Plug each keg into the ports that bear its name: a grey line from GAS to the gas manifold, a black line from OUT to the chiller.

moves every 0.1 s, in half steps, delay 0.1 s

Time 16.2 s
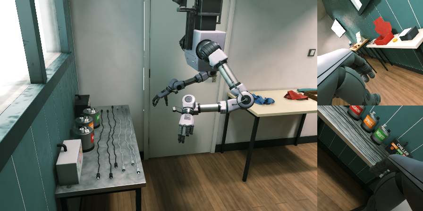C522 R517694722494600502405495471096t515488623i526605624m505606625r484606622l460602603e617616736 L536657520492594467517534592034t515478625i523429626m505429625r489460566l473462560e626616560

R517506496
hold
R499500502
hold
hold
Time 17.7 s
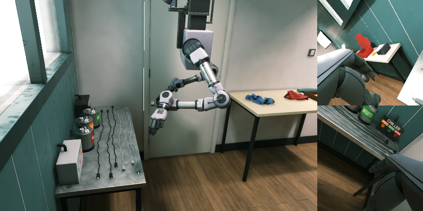C522 R520696743500600498400500496096t515488623i526605624m505606625r484606622l460602603e618615736 L489657544485594470538534586034t515478625i523429626m505429625r489460566l473462560e582617564

B534468423
L499500502499500502500 B535467420
B537466416
B538464413
B538464414
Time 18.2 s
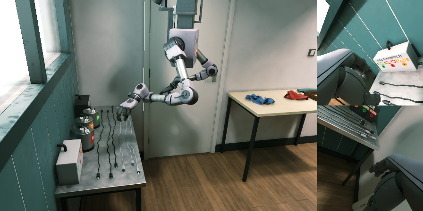C522 R526696771499600499403500524096t515488623i526605624m505606625r484606622l460602603e618615737 L440658589476594475560535572034t515478625i523429626m505429625r489460566l473462560e534617583

B538464414
B537465414
B537465415
B535467420
B534468423
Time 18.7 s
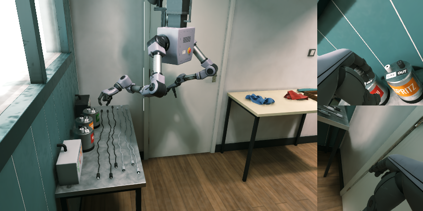C522 R541696798499600499415500553096t515488623i526605624m505606625r484606622l460602603e618615737 L404657651470594483579535550034t515478625i523429626m505429625r489460566l473462560e492617616

B532471428
B530472431
B527475438
B524478445
B522481451
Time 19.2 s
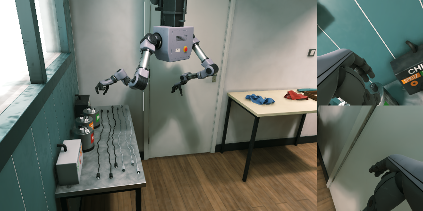C522 R559696815499600499430500572096t515488623i526605624m505606625r484606622l460602603e619615738 L390658706466594491589535529034t515478625i523429626m505429625r489460566l473462560e468617650

B519484460
B515487468
B511491476
B506495486
hold
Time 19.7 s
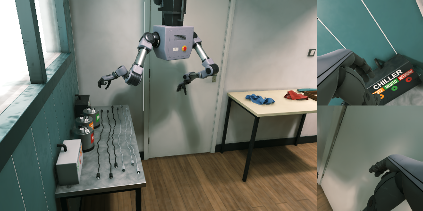C522 R570696822499600499440500580096t515488623i526605624m505606625r484606622l460602603e619615738 L388658735466594495592535518034t515478625i523429626m505429625r489460566l473462560e459617666

hold
hold
hold
hold
hold
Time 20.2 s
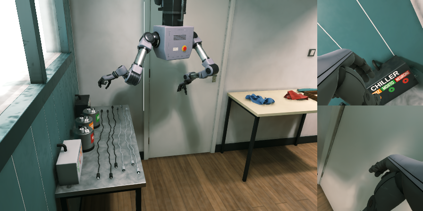C522 R570696822499600499440500580096t515488623i526605624m505606625r484606622l460602603e619615738 L388657735466594496592535518034t515478625i523429626m505429625r489460566l473462560e459617666

L498502499501500498500
L488512500503500488500
L479526499505500477500
L473552497505500470500
L473578497506500468500
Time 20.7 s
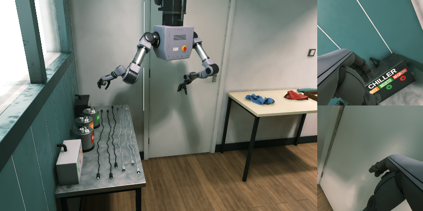C522 R570696822499600499440500580096t515488623i526605624m505606625r484606622l460602603e619615738 L385662735476597498595524518034t515478625i523429625m505429625r489460566l473462560e450611665

L477596500505500473500
L481604500504500479500
L486608500503502483500
L490604501504502486500
L491600499503500488500
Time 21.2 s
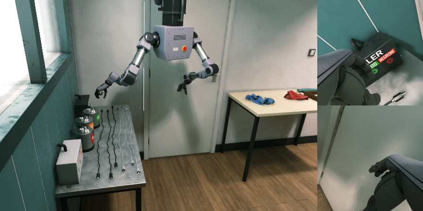C522 R570696822499600499440500580096t515488623i526605624m505606625r484606622l460602603e619615738 L381687735497600502598503518034t515478625i523429626m505429625r489460566l473462560e454622674

L491590499502500489500
L494576499503500492500
L497560501
L500534500501500498500
L500512500
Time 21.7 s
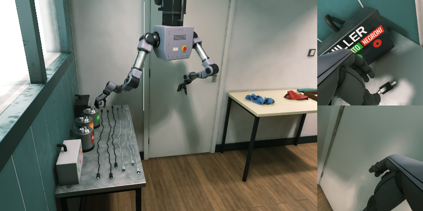C522 R570696822499600499440500580096t515488623i526605624m505606625r484606622l460602603e619615738 L380707735504600504598495518034t515478625i523429625m505429625r489460566l473462560e458629684

hold
hold
hold
hold
L501504503t500496500i500504500m500503500
L501510506498498499500t501493499i500503499m500503499
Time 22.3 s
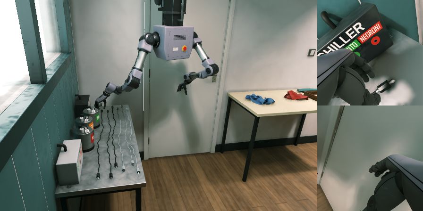C522 R570696822499600499440500580096t515488623i526605624m505606625r484606622l460602603e619615738 L380708735504600504598495518034t515478625i523429625m505429625r489460566l473462560e458630684

L500516507t502478494i499511497m500510497r500500498l500500498
L499520506497500501500t500499500i500501500m500502500r500500501l500501500
L499526502t500492498i500504499m500504499r500500499l500500499
L502528501t499510503i500496502m500497502r500500501l500500501
L500524500i500497501
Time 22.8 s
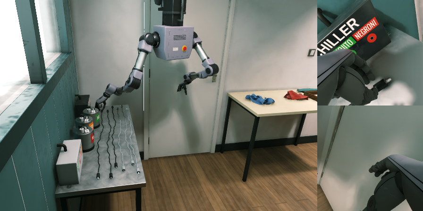C522 R570696822499600499440500580096t515488623i526605624m505606625r484606622l460602603e619615738 L380713736505600502598495519014t516465623i522436624m505436624r489460565l473463559e459633690

L500520500
Lt500503500m500499500
hold
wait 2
Lt500498500i500501500m500501500
Lt500495500i500504500m500504500
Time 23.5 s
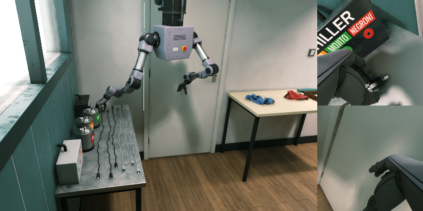C522 R570696822499600499440500580096t515488623i526605624m505606625r484606622l460602603e619615738 L380716736504600502598496519025t515473624i522434625m505434625r489460566l473462559e460633691

hold
Lt500496500i500504500m500505500
L503504499t500496500i500504500m500505500
Lt500501500i500505500m500505500
L503504499i500499500m500505500
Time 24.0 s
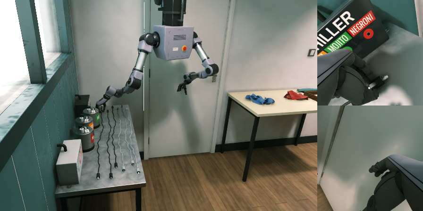C522 R569696822499600499440500580096t515488623i526605624m505606625r484606622l460602603e619615738 L379716736504600502598496519015t515469625i522437626m505441625r489460566l473462559e460633691

Li500499500m500505500
Lm500505500
Lt501488497i499507498m500503498r500500499l500500499
Lt502477492i499512496m500507495r500500497l500500497
Lt503469488i499515495m500511493
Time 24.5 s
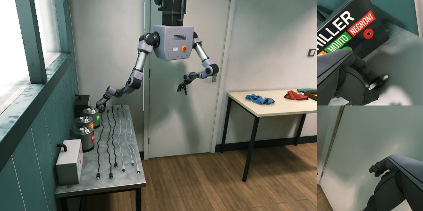C522 R570696822499600499440500580096t515488623i526605624m505606625r484606622l460602603e619615738 L379716736504600502598496519012t515468624i522439625m505444625r489460565l473462558e460633691

Li499515495m500513493r500500497l500500497
Lr500500497l500500498
Ll500500498
Lt504471488i499516495r500500497l500500498
hold
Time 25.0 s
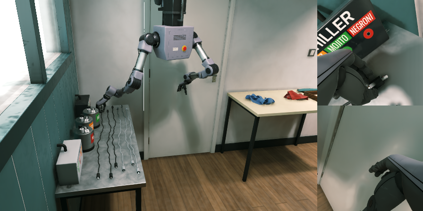C522 R569696822499600499440500580096t515488623i526605624m505606625r484606622l460602603e619615738 L379716736504600502598496519011t515467624i522439625m505444625r489460560l473462554e460633691

Lm500514493r500499497l500499498
hold
hold
L503480499499494497500t504470488i499516494r500499499l500499499
L504456498501490498500
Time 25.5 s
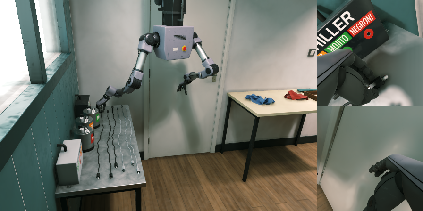C522 R570696822499600499440500580096t515488623i526605624m505606625r484606622l460602603e619615738 L380715736505600502598495520010t515467624i522439626m505444625r488459557l473461552e459633690

L501440494501480498500
L503442488504472498500i499517494m500515493r500499499l500499499
L504460486505466496500
L507480481505464496500
L510492480505462496500
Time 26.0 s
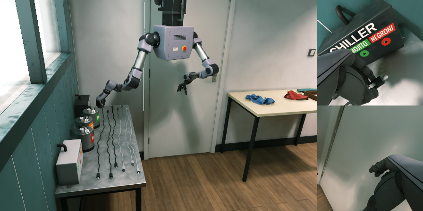C522 R570696822499600499440500580096t515488623i526605624m505606625r484606622l460602603e619615738 L381703733505600507590492543010t515467624i522439626m505445626r488457556l472460551e457629684

L510494480505462496500t504469487m500515492
L507494481503462495500
L507494481502462497500
L509496482504462498500
L510498480505462496500
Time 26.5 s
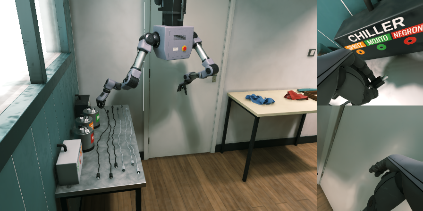C522 R570696822499600499440500580096t515488623i526605624m505606625r484606622l460602603e619615738 L383702729505599513570488571010t515467624i522439626m505445626r488457556l472460551e455628684

L510500480505462496500
L507500481504464498500
L509500482504462498500
L509502482503462495500
L509502482503462495500
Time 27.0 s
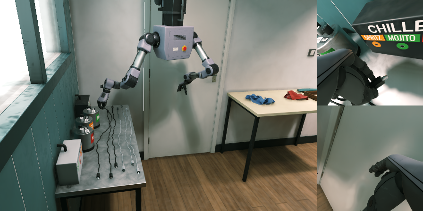C522 R570696822499600499440500580096t515488623i526605624m505606625r484606622l460602603e619615738 L386702724502598518542483589010t515467624i522439626m505445626r488457556l472460551e452626683

L507502481505462496500
L509502482505464496500
L509504482505464496500
L508504484504462498500
L509506482504462498500
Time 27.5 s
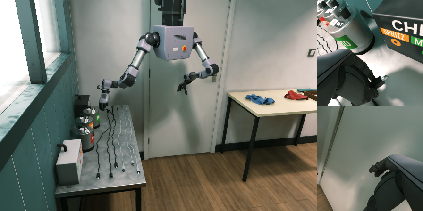C522 R570696822499600499440500580096t515488623i526605624m505606625r484606622l460602603e619615738 L388703719498597523509478597010t515467624i522440626m505445626r488457556l472460551e448624681

L509506482505464496500
L508504484505468496500
L506502487502474497500
L505502492502478497500
L503502495
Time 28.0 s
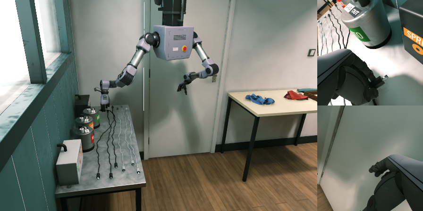C522 R570696822499600499440500580096t515488623i526605624m505606625r484606622l460602603e619615738 L389704716494597525483475595010t515467624i522440626m505445626r488457556l472460551e445620678

hold
L501500498500500500500
L500500500
L496500500
L479498496499500502500
L462498493
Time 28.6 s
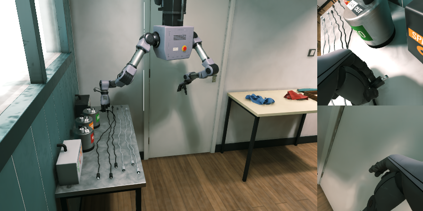C522 R570696822499600499440500580096t515488623i526605624m505606625r484606622l460602603e619615738 L389704715494597525481475595010t514467624i522440626m505445626r488457556l472460551e444620679

L447496491500500504500
L441496489
L442496487
L450496490499500502500
L460498492
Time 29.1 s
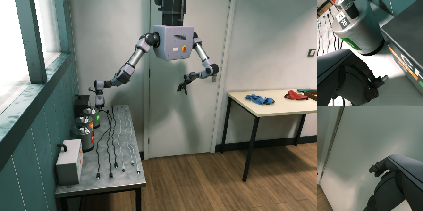C522 R570696822499600499440500580096t515488623i526605624m505606625r484606622l460602603e619615738 L375703713492597524481474595010t514467624i522440626m505445626r488457556l472460551e437619684

L471500494
L479500496
L483500497
L484498499501500503500
L484496499
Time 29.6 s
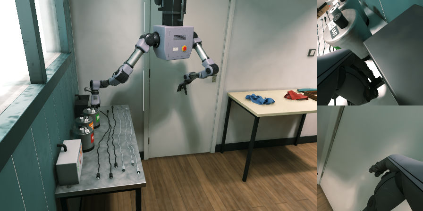C522 R570696822499600499440500580096t515488623i526605624m505606625r484606622l460602603e619615738 L369703711491597524481475595010t515467624i522439626m505445625r488457556l472460551e435619687

hold
hold
L490494501
hold
Lt505465484i498520492m500518491
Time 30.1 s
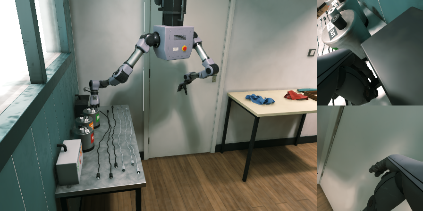C522 R570696822499600499440500580096t515488623i526605624m505606625r484606622l460602603e619615738 L368703711491597524481474595010t514467624i522439626m505444626r488457556l472460551e435619687

L485494502500502504500t506461481i498522491m500520489
L477492502t506460479i498523490m500520488
L473490502
L471488501501500506500t506460479i498524490m500521488
L466484502
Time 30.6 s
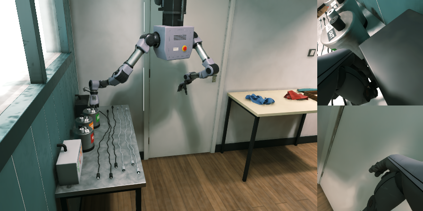C522 R571696822499600499440500580096t515488623i526605624m505606625r484606622l460602603e619615738 L367703711491597524482475595010t514466624i522439626m505444626r488457556l472460551e434619688

L461482502500502507500
L456480503
L457480504500502507500
L457478504
L460480503
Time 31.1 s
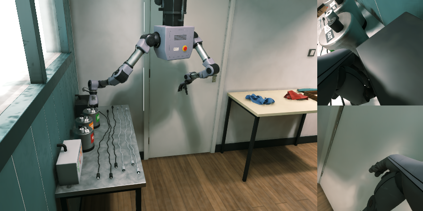C522 R572696822499600499440500580096t515488623i526605624m505606625r484606622l460602603e619615738 L365703711490597524481474595010t513466624i522438626m505443626r488457556l472460551e433619690

L472486504500502504500
L487492501501502503500
L497496501499502502500
L504500500500502500500
L504500500
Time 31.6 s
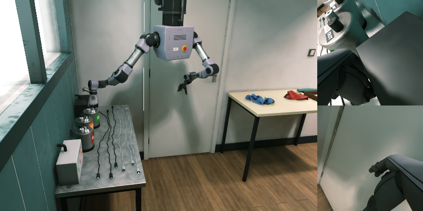C522 R570696822499600499440500580096t515488623i526605624m505606625r484606622l460602603e619615738 L366703711491597524482475595010t513466624i522439626m505444626r488457556l472460551e434619689

L504500500
L504500500500500500500
hold
Lt506460480
Lt504471487i499517493m500513491r500501502l500501502
Lt502493497i500502498m500497497r500502506l500501504
Lt501509500i501491499m500486499r500501507l501503506
